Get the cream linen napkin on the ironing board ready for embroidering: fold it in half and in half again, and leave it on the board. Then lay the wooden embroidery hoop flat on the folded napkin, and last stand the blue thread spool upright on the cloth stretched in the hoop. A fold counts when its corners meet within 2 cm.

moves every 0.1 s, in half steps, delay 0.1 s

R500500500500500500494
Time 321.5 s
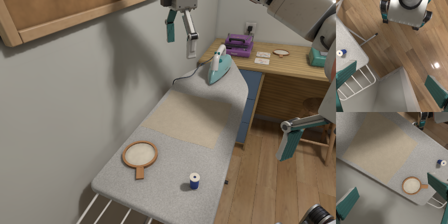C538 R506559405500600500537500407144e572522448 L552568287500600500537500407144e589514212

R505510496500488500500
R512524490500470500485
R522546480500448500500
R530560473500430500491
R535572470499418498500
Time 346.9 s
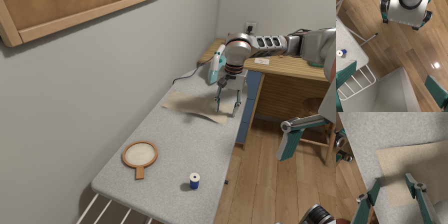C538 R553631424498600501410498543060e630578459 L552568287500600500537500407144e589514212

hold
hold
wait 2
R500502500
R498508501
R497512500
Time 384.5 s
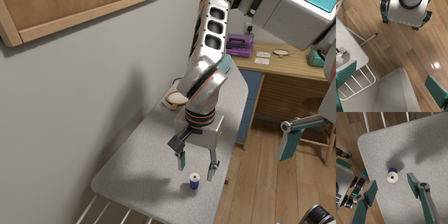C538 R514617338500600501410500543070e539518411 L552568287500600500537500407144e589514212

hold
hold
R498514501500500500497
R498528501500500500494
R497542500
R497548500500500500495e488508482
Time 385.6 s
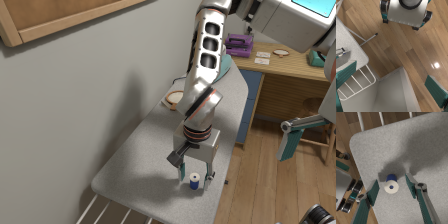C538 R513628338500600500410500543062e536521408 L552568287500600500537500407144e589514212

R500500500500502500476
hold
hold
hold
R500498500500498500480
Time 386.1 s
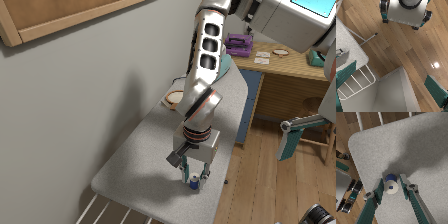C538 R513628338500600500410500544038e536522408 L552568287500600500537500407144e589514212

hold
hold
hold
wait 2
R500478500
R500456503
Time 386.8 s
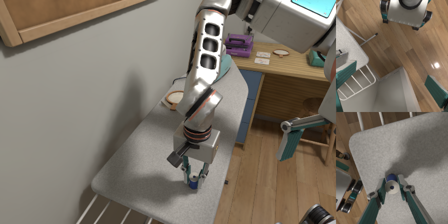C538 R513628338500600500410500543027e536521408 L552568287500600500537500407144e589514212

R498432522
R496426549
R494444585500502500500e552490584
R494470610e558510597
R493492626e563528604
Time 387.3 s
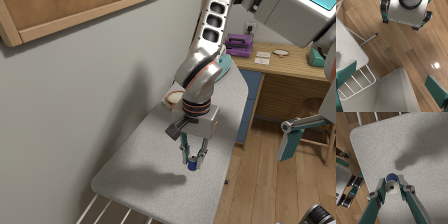C538 R513615348500600499410500543027e543516417 L552568287500600500537500407144e589514212

R491500630
R491502633
R490500631
R491500633
R490500631e575574578
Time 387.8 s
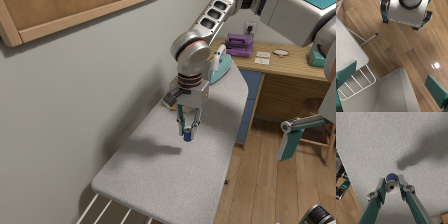C538 R511614376500600499410500544027e558524439 L552568287500600500537500407144e589514212

R491502630
R490502626e567632561
R491502623e562666542
R492502622504500499500e552658523
R493504626e548616512
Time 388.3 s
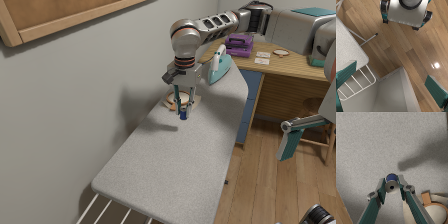C538 R508614403499600498410500543027e575550455 L552568287500600500537500407144e589514212

R495502632
R495500635
R494500636
R491500636e529500510
R490500634e523490510
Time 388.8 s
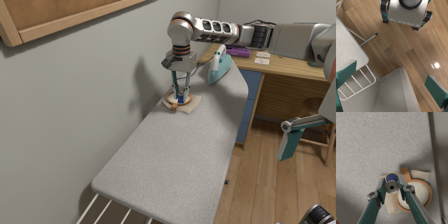C538 R507615431499600498410500543027e585568457 L552568288500600500537500407144e589514212

R491510620e516490507
R493524600
R495538568
R496544537
R497536512
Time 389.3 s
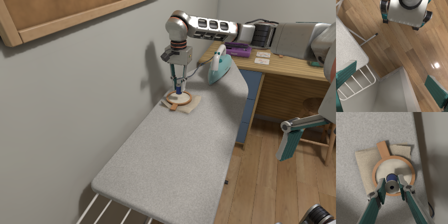C538 R505619452500600499410500543027e588568458 L552568288500600500537500407144e589514212

R500520503
hold
hold
hold
R500506500
R500514500
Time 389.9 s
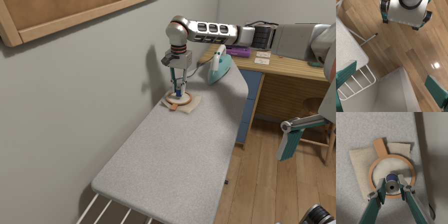C538 R505623453499600500410500543027e589569458 L552568287500600500537500407144e589514212

R500518500
R498516501
R500512500
hold
hold
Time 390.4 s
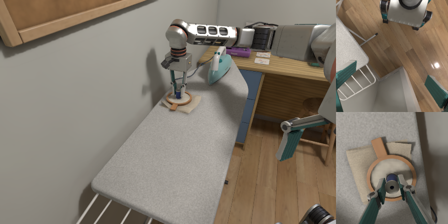C538 R505626453500600500410500543027e589570458 L552568287500600500537500407144e589514212

hold
R500500500500500500510
R500500500500500500505
hold
hold
hold
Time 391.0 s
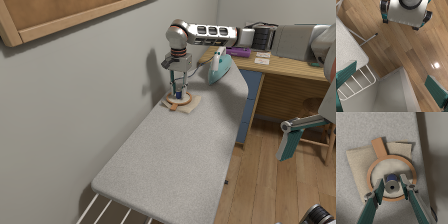C538 R505626453500600500410500543037e589570458 L552568287500600500537500407144e589514212

hold
R500500500500500500506
hold
hold
hold
R500500500500500500526
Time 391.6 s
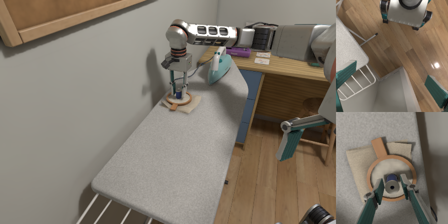C538 R505626453499600500410499543038e589570458 L552568287500600500537500407144e589514212

hold
hold
hold
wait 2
R500482500
R500462500
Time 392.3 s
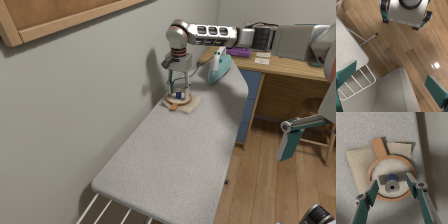C538 R505626453500600500410500543064e589570458 L552568287500600500537500407144e589514212

R502434499
R507414497
R521402491
R535402482499500498500
R545410477
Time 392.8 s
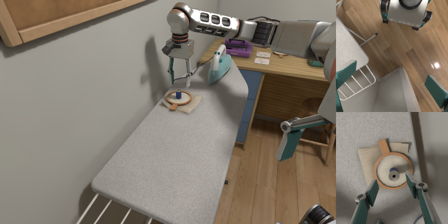C538 R507610452499600500410499543064e589566459 L552568287500600500537500407144e589514212

R548422477
R541442480
R530460486
R518478491
hold
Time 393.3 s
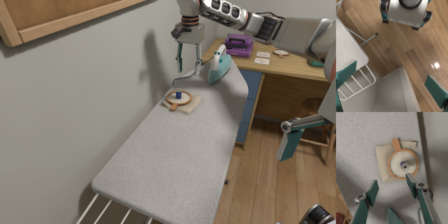C538 R516596448499600500410499543064e593563460 L552568287500600500537500407144e589514212

hold
hold
hold
hold
hold
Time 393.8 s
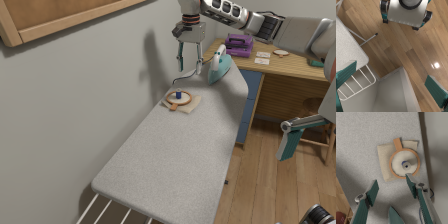C538 R517595448500600500410500543064e593562461 L552568287500600500537500407144e589514212

hold
hold
hold
hold
hold
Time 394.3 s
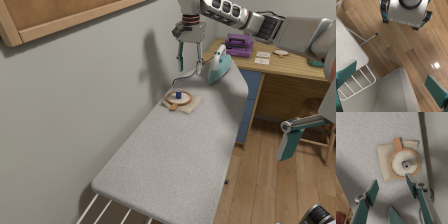C538 R517595448500600500410500543064e593562461 L552568287500600500537500407144e589514212

done
